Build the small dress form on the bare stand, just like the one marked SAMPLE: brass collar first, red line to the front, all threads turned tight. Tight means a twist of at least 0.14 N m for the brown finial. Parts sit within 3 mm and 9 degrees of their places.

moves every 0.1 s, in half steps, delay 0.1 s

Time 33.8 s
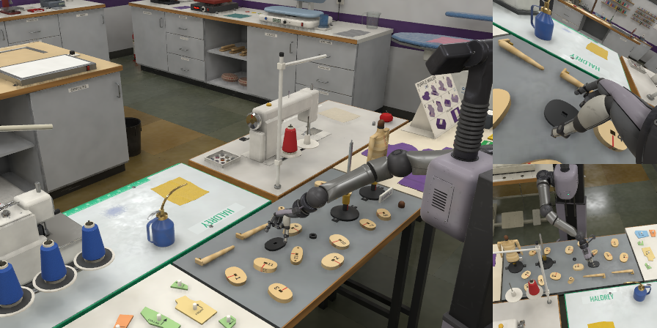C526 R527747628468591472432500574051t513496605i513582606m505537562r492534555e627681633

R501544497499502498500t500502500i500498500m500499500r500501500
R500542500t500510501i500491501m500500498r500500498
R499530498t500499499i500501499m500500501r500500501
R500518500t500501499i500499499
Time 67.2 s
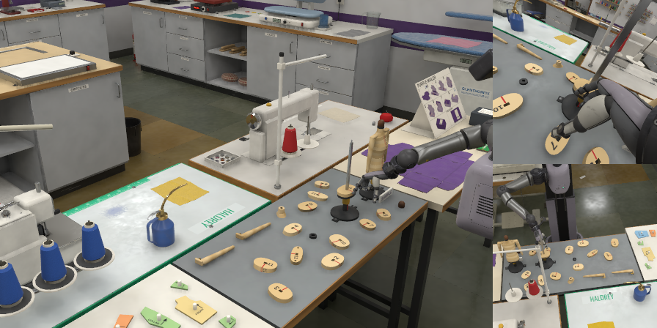C526 R606729655466587465430501572052t512495604i512583606m505536562r492534555e708665657

R425532381499492503500
R423532381
R423532381
R425532381499500503500e402556490
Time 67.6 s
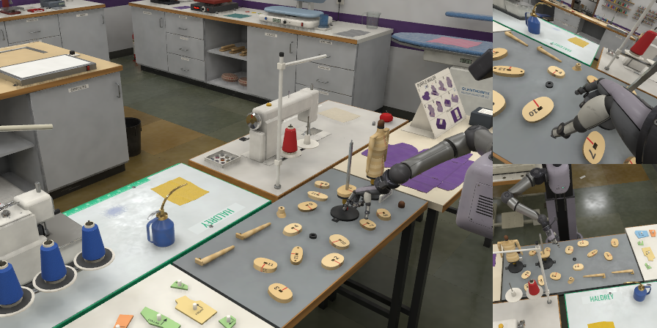C526 R595733639466587464428501569052t512495604i512583606m505536562r492534555e698670658

R429530379e401562480
R430530377498502505500
R433528378
R434528382498504505500
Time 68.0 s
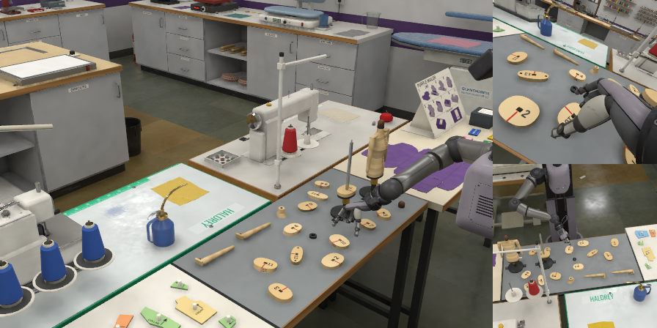C526 R582739619465586463428500570052t512495604i512583606m505536562r492534555e678681655

R444528395e414552453
R454530412499504503500e432548455
R469528439e454538464
R481524460
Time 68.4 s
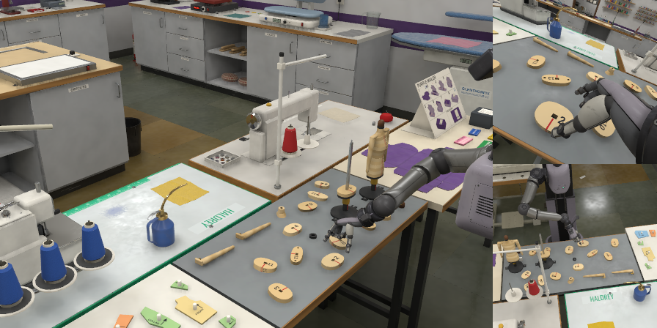C526 R575743605463585463429500571052t512495604i512583606m505536562r492534555e668687650

R490518478
R496514491
R498508494
R499504498
